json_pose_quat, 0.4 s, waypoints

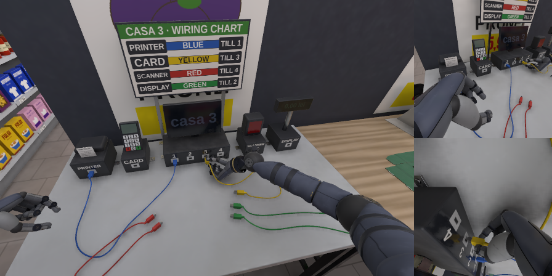R 665 -140 42, 69 72 -3, -9 5 -100, 2, tips 15 35 125, 16 59 126, 6 45 64, -10 42 57, -22 42 51. L 441 331 178, -3 -65 -76, -98 17 -11, 13, tips 14 -27 124, 15 -67 125, 7 -44 74, -10 -40 66, -21 -39 59. Base. Head -12 40. Camera 133 -18 632, 75 -16 -64, -21 -98 0
{"right": {"position": [0.665, -0.140, 0.042], "rotation": [0.659, -0.653, 0.298, -0.227], "gripper": 0.002, "thumb": [0.015, 0.035, 0.125], "index": [0.016, 0.059, 0.126], "middle": [0.006, 0.045, 0.064], "ring": [-0.010, 0.042, 0.057], "little": [-0.022, 0.042, 0.051]}, "left": {"position": [0.441, 0.331, 0.178], "rotation": [0.231, 0.588, -0.731, 0.259], "gripper": 0.013, "thumb": [0.014, -0.027, 0.124], "index": [0.015, -0.067, 0.125], "middle": [0.007, -0.044, 0.074], "ring": [-0.010, -0.040, 0.066], "little": [-0.021, -0.039, 0.059]}, "base": [0.000, 0.000, 0.000], "head": [-0.214, 0.694]}

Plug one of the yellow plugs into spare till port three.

{"right": {"position": [0.670, -0.139, 0.042], "gripper": 0.000, "thumb": [0.016, 0.044, 0.122], "index": [0.017, 0.050, 0.123], "ring": [-0.011, 0.043, 0.056], "little": [-0.021, 0.041, 0.052]}, "left": {"position": [0.442, 0.331, 0.178], "index": [0.015, -0.067, 0.126], "middle": [0.006, -0.044, 0.074], "little": [-0.022, -0.039, 0.059]}}
